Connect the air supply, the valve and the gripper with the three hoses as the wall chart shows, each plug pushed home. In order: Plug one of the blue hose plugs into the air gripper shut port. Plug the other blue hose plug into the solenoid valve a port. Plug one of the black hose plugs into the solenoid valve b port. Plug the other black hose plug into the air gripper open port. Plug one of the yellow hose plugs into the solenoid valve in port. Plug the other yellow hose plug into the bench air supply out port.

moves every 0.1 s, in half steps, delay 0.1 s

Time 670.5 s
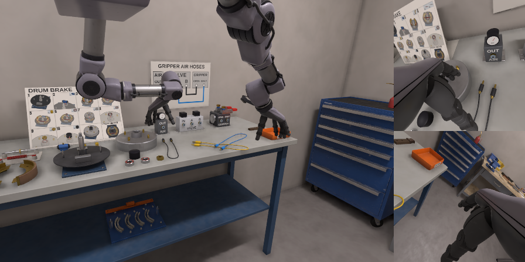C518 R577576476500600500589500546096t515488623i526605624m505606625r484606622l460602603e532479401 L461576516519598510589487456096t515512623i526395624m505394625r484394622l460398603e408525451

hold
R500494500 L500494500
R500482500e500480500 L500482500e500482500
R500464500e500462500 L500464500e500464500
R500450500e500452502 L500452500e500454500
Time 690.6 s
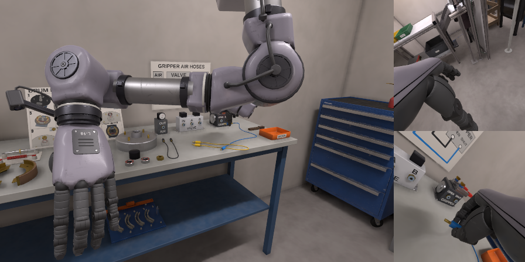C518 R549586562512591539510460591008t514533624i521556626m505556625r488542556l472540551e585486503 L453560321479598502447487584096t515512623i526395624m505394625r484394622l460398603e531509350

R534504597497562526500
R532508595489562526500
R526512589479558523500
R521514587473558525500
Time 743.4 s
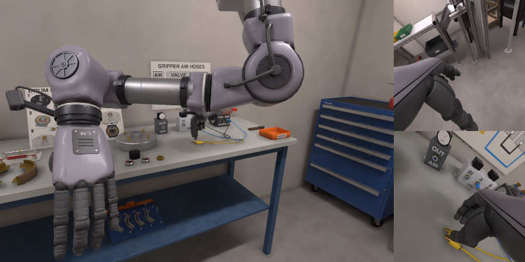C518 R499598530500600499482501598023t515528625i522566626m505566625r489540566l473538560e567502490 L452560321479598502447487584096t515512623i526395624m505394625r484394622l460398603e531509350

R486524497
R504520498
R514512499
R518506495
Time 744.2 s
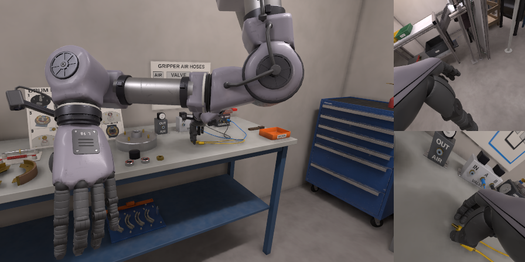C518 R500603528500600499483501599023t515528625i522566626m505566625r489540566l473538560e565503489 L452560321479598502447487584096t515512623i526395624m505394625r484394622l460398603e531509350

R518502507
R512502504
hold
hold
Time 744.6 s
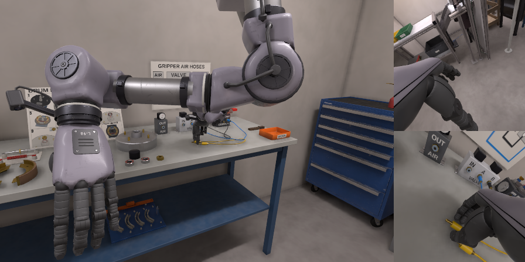C518 R503603529500600499483501599023t515528625i522566625m505566625r489540566l473538560e567502489 L453560321479598502447487584096t515512623i526395624m505394625r484394622l460398603e531509350

hold
Rt500502500i500498500m500498500
Rt500506500i500495500m500495500
Rm500495500
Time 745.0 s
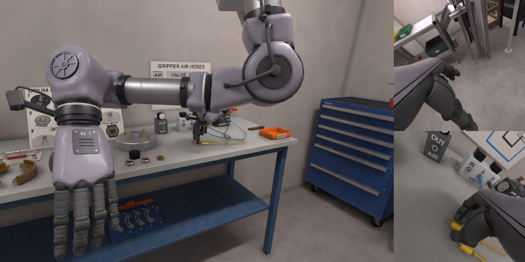C518 R503603529500600499483501599021t515529625i522565626m505565625r489540566l473538560e567502489 L452560321479598502447487584096t515512623i526395624m505394625r484394622l460398603e531509350

Rt500505500i499494500m500495500
Rt500505500i499494500m500495500
Rt500505500i499494500m500494500
Rt500502499i500497499m500499499
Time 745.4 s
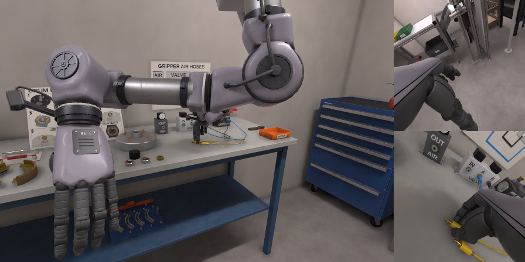C518 R503603529500600499483501599011t515534625i522560626m505559626r489540566l473538560e567502489 L452560322479598502447487584096t515512623i526395624m505394625r484394622l460398603e531509350

Rt501511496i500494497m500495497r500500498l500500499
Rt502521492i499490496m500491495r500500497l500500497
Rt503527489i499487495m500488494
R500498500r500500497
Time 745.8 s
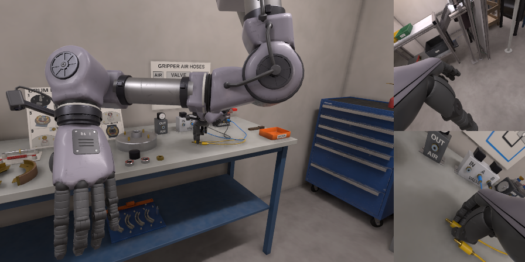C518 R503603529500600499483501599009t515535624i521559625m505558625r489540564l473538558e567502489 L453560321479598502447487584096t515512623i526395624m505394625r484394622l460398603e531509350

R500478502500502500500i499486495m500488494r500500497l500500498
R498454508502506502500l500500498
R493440520514518509500r500500497l500500498
R491440528523534515500l500500498
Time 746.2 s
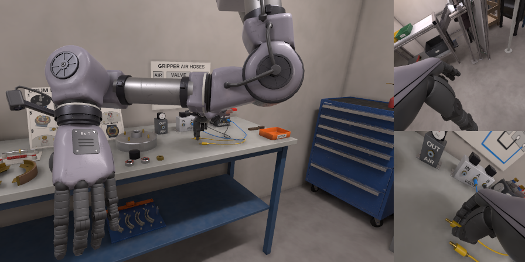C518 R503597530499600500487499599008t515536624i521558626m505558625r489540561l473538555e569501489 L453560321479598502447487584096t515512623i526395624m505394625r484394622l460398603e531509350

R487450531529546519500
R487466535529550521500r500501497l500501498
R484480541523554521500
R482488547513558521500
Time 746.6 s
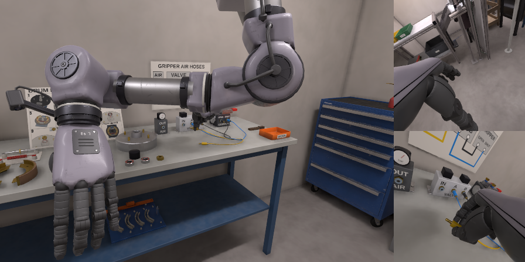C518 R500587538489597522521481596008t515536624i521558626m505558625r488541558l473539553e568502488 L453560321479598502447487584096t515512623i526395624m505394625r484394622l460398603e531509350

R478496555501562518500r500501499l500501498
R476502559489562514500
R474510559478558505500
R474516559470556499500
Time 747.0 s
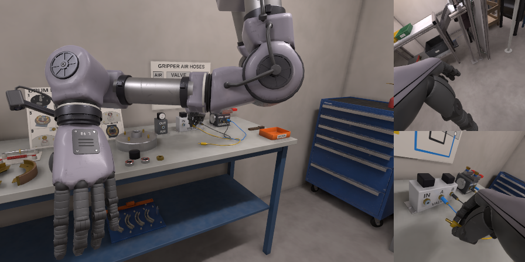C518 R495587551489597524566489574008t515536624i521558626m505558625r488542556l472540551e553507499 L453560321479598502447487584096t515512623i526395624m505394625r484394622l460398603e531509350

R474520557466550495500
R476522553466542491500
R480522541472532491500
R483520531482524493500
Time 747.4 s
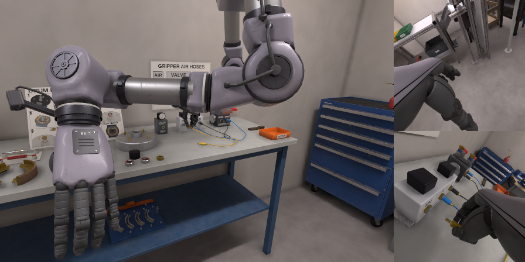C518 R491592560497600506585499553008t515536624i521558626m505558625r488542556l472540551e540508512 L453560321479598502447487584096t515512623i526395624m505394625r484394622l460398603e531509350

R491512518490512496500
R498504506496504498500
hold
hold
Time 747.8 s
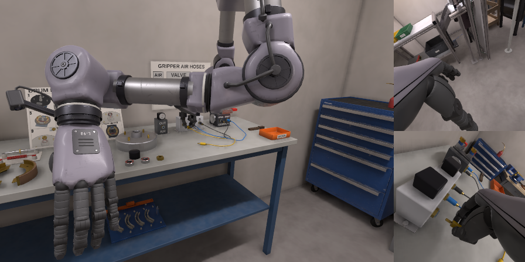C518 R490594563500600499589500546008t515536624i521558626m505558625r488542556l472540551e530507517 L453560321479598502447487584096t515512623i526395624m505394625r484394622l460398603e531509350

hold
R494500510500502500500
R487500518
R485498519502502500500
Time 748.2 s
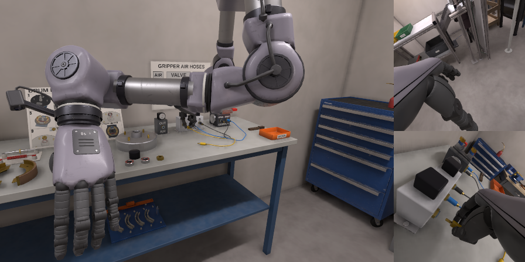C518 R489594565500600499589500546008t515536624i521558626m505558625r488542556l472540551e529507517 L453560321479598502447487584096t515512623i526395624m505394625r484394622l460398603e531509350

R489498516
R492500512
R494500510
R496500508
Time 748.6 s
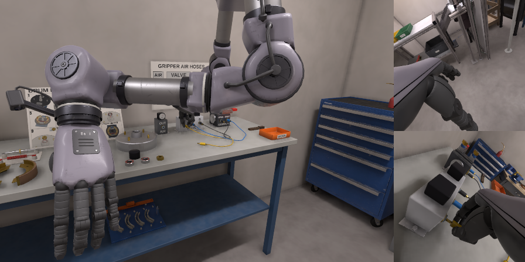C518 R487594568500600500589500545008t515536624i521558626m505558625r488542556l472540551e526507518 L452560321479598502447487584096t515512623i526395624m505394625r484394622l460398603e531509350

R496498508
R494498508
R492498508
R492498510t505524490r500501500l500501500
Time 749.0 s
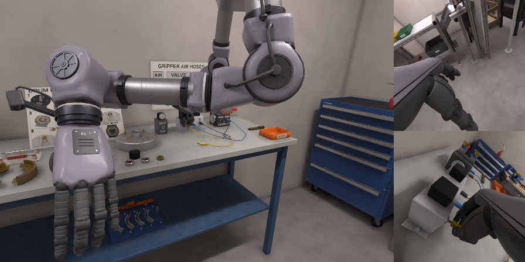C518 R486594569500600500589500545008t514536624i521559626m505558625r488542556l472540551e524507519 L453560321479598502447487584096t515512623i526395624m505394625r484394622l460398603e531509350

R492498512
R492496512500500502500
R492496510
hold
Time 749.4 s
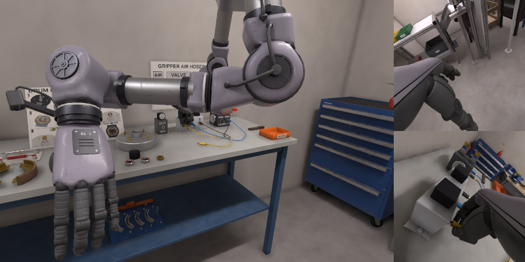C518 R486594570500600499589500545008t515536624i521559626m505558625r488543556l472541551e523506519 L453560321479598502447487584096t515512623i526395624m505394625r484394622l460398603e531509350

hold
Rt505529487i499483493m500485493
R494498506502498500500t508543474i498475487m500478487
R490496508t509546470i498472486m500476486
R488496510t509547469i498472485m500475485
R483494513
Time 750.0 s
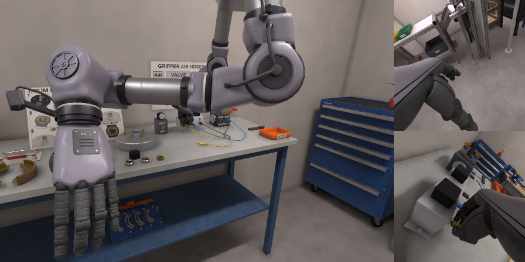C518 R486594570501600500589500545007t515537624i521558625m505558625r488543556l472541551e522507519 L453560321479598502447487584096t515512623i526395624m505394625r484394622l460398603e531509350

R481494515
R479492517
R479492517
R477492517
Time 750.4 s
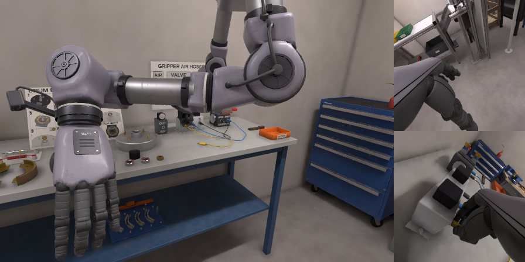C518 R485594570501600499589499545006t513537623i521559626m505559626r488543556l472541551e521506520 L453560321479598501447487584096t515512623i526395624m505394625r484394622l460398603e531509350

R475490519
hold
R475492519
hold
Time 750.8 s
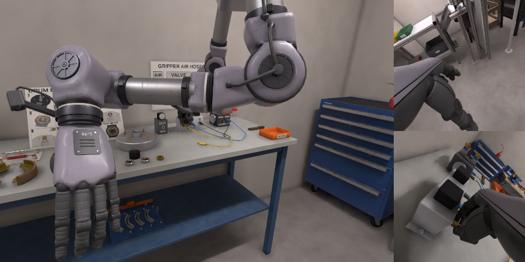C518 R485594571502600499590499545006t513538623i521559626m505559626r488543556l472541551e519506520 L453560321479598501447487584096t515512623i526395624m505394625r484394622l460398603e531509350

hold
R480492511
hold
hold
R486496507
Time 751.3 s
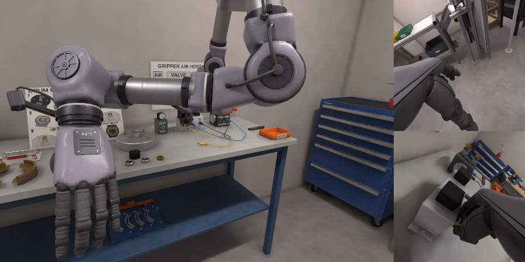C518 R485594572502600499589499545006t513538623i521559626m505559626r488543556l472541551e519506520 L453560321479598502447487584096t515512623i526395624m505394625r484394622l460398603e531509350

R494498502
R500500496
R502502494
R502504494
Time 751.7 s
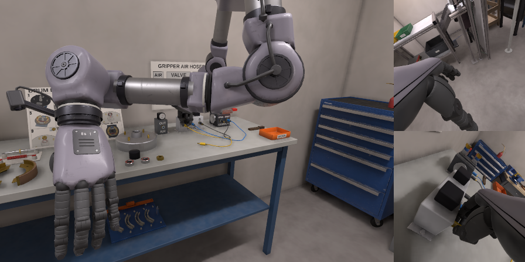C518 R485594571500600500589500545006t514537623i521559626m505559626r488543556l472541551e522506520 L453560322479598502447487584096t515512623i526395624m505394625r484394622l460398603e531509350

R502502494t508546469i498472486
R502502494
hold
Rt506537480i498478490m500480489
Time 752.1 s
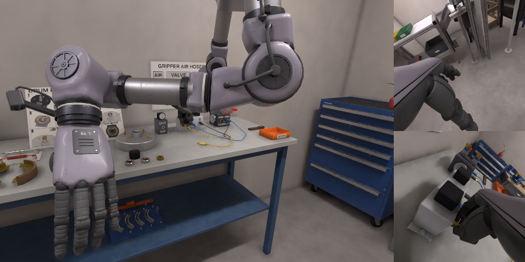C518 R485594571500600501589500546006t513538623i521559626m505559626r488543556l472541551e522506520 L452560322479598502447487584096t515512623i526395624m505394625r484394622l460398603e531509350

R500502496t502514495i499492497m500493497
R500500498t500499500i500501500m500500501
R498500498m500501500
hold
R500498498t500500499i500500499m500500499
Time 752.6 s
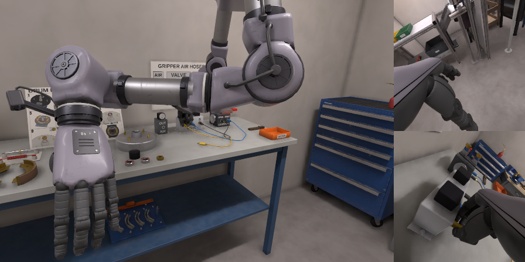C518 R485594571500600500589500545011t514535624i522561626m505561626r488543556l472541551e522506520 L453560321479598502447487584096t515512623i526395624m505394625r484394622l460398603e531509350

R500494496t500498499i500502499m500502499
R506480488500498500500t500493500i501506499m500506499r500499503l500499502
R513466477502496502500t501492501i501507500m500507499r500499505l501498505
R530462455514490505500t501495501i500503500m500503500r500499505l501497505
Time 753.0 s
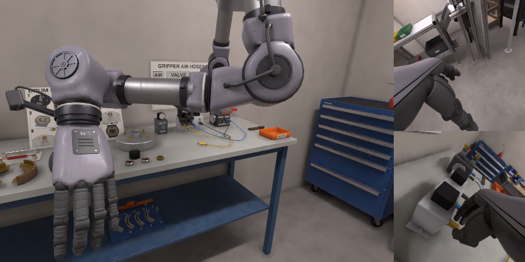C518 R485591569500600500589500546019t514531623i522565625m505565625r488542558l472540552e524506520 L452560321479598502447487584096t515512623i526395624m505394625r484394622l460398603e531509350

R541464434528482509500r500499505l500498506
R549478418540476512500r500499504
R549488416545472514500i500499500m500499500r500498504
R552498410542468508500l500500501
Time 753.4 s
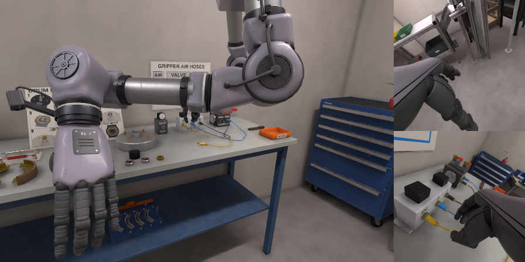C518 R494584556492597522581494558024t514528624i522566625m505567625r489541564l473537558e545507509 L453560321479598502447487584096t515512623i526395624m505394625r484394622l460398603e531509350

R558506402536462499500
R562518396520458489500
R558524404503458480500
R549526420483458475500
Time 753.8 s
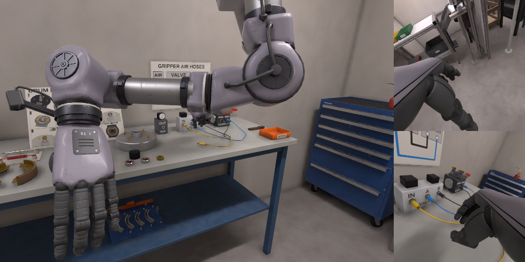C518 R505586536486592537562479575023t515528624i522566625m505566625r489540566l473537559e561505485 L453560321479598502447487584096t515512623i526395624m505394625r484394622l460398603e531509350

R539528438467464477500
R528526459461470480500
R519524471461476482500
R511522484470482489500
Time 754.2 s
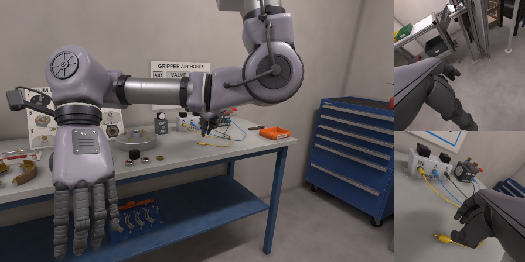C518 R513592523495599513538490592023t515528624i522566625m505566625r489540566l473537559e569500477 L453560321479598502447487584096t515512623i526395624m505394625r484394622l460398603e531509350

R506518490480486493500
R504510496490492498500
hold
R500500500
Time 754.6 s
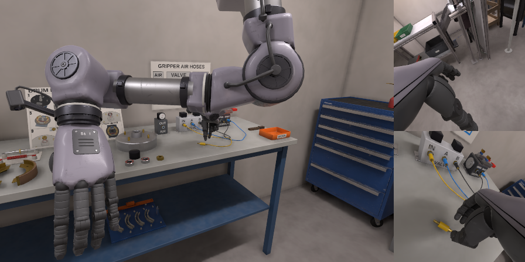C518 R515595521499600500530501595023t515528624i522566625m505566625r489540566l473537559e571499479 L453560321479598502447487584096t515512623i526395624m505394625r484394622l460398603e531509350

hold
R498502500
R490512504498500498500
R482522507
R482526509
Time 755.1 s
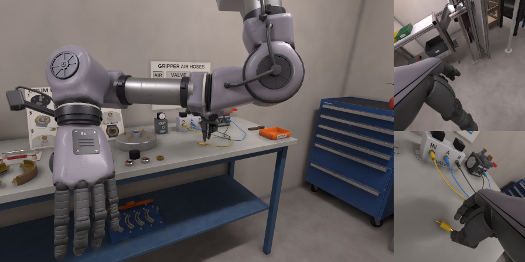C518 R513597521500600499530501595023t515528624i522566625m505566625r489540566l473537559e570500480 L453560321479598502447487584096t515512623i526395624m505394625r484394622l460398603e531509350

R486528505
R494526502
R498522500500498500500
hold
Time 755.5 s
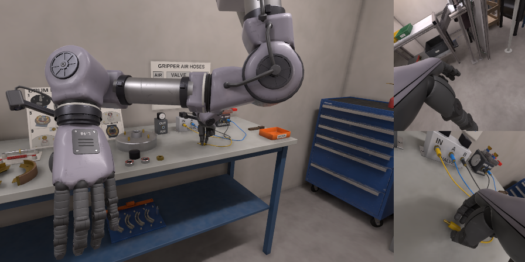C518 R511603522500600499529501596023t515528624i522566625m505566625r489540566l473537559e564503482 L453560321479598502447487584096t515512623i526395624m505394625r484394622l460398603e531509350

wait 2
R500502500i500499500m500498500
Rt500504500i500496500m500495500
Rm500495500
Ri500496500m500495500
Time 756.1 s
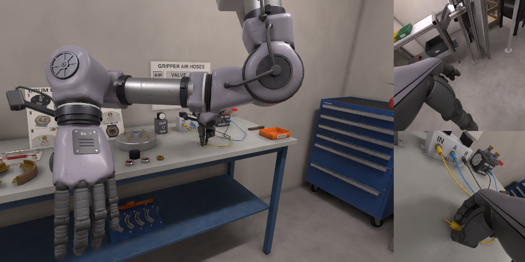C518 R511603523500600499529501596019t515530624i522564625m505563625r489540566l473537559e564504482 L453560322479598502447487584096t515512623i526395624m505394625r484394622l460398603e531509350

Rt500503500i500496500m500495500
Rt500503500i500496500m500495500
Rt500504500i500495500m500495500
Rt500499500i500495500m500500499
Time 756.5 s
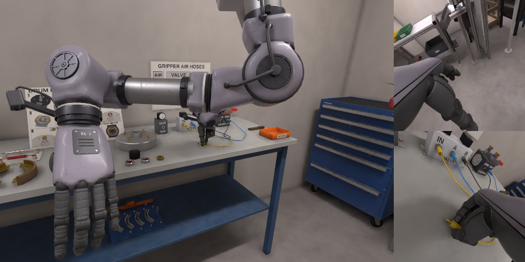C518 R511603523500600499529501596012t515532624i522560625m505558626r489540566l473537559e564504482 L453560322479598502447487584096t515512623i526395624m505394625r484394622l460398603e531509350

Rt500501500i500499500m500499499
Rt501511497i500496498m500495497r500501499l500500499
R500502498t503521493i499492497m500490496r500500497l500500498
Rt503527489i499489495m500487494l500500497
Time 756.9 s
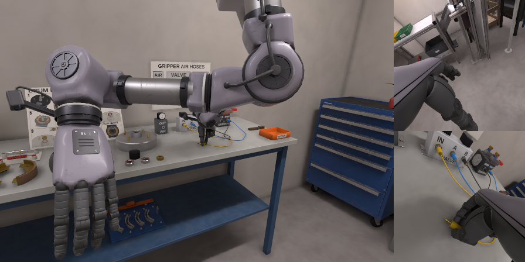C518 R511603522500600499529501596009t515533624i521558625m505557625r489540565l473537558e564504482 L453560321479598502447487584096t515512623i526395624m505394625r484394622l460398603e531509350

R500498500t503525490r500500497
R496480502i499488495r500500497l500500498
R488458506504502502500l500500498
R472446509514510507500r500500497l500500498
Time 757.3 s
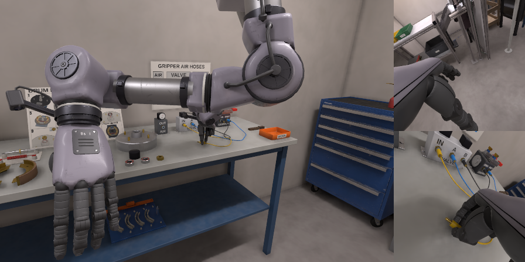C518 R510600523500600499529501596008t515534624i521558625m505556625r489540561l473537556e565503482 L453560321479598502447487584096t515512623i526395624m505394625r484394622l460398603e531509350

R455442512523518515500
R443452514531524525500r500501497l500501498
R439466518535528531500
R425478527527534535500
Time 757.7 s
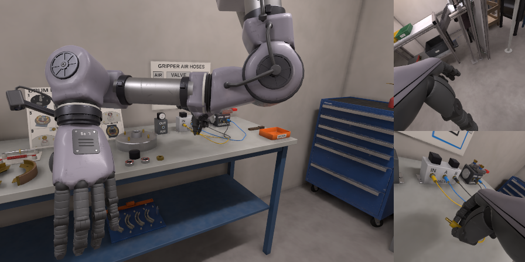C518 R498589527485596522546487588008t515534624i521558625m505556625r488541558l473538553e561505478 L453560321479598502447487584096t515512623i526395624m505394625r484394622l460398603e531509350

R411484534515538535500r500501499l500501498
R402492544497540526500
R400502550481542515500
R406510552470540497500m500487494r500501499l500501499
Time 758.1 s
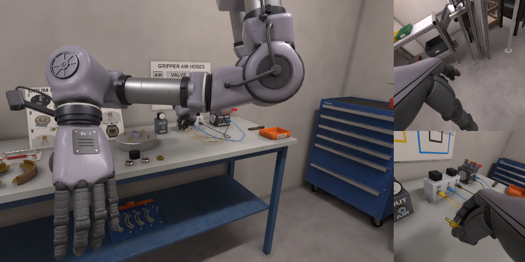C518 R481587535474592530569496573008t515534624i521558625m505556625r488542557l472539551e549510482 L453560321479598502447487584096t515512623i526395624m505394625r484394622l460398603e531509350

R416516549463536482500
R434520543461528474500
R450522540465522473500
R465520535475518477500
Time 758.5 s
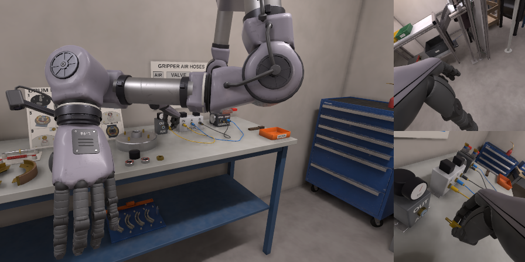C518 R465591544491599510584503554008t515534624i521558625m505556625r488543556l472540550e521513497 L452560321479598502447487584096t515512623i526395624m505394625r484394622l460398603e531509350

R475516527485514485500
R489510514492508492500
R496504504
hold
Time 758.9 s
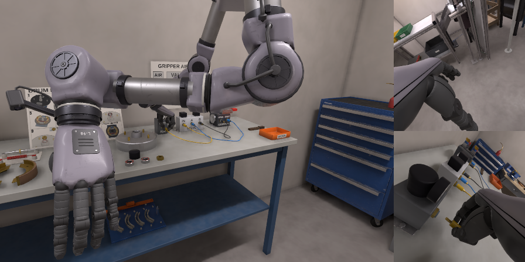C518 R461594548501600500589499546008t515534624i521558625m505556625r488543556l472540550e503509504 L452560322479598502447487584096t515512623i526395624m505394625r484394622l460398603e531509350

hold
R496500508500492500500
R491500516498488500500
R489498518500490500500
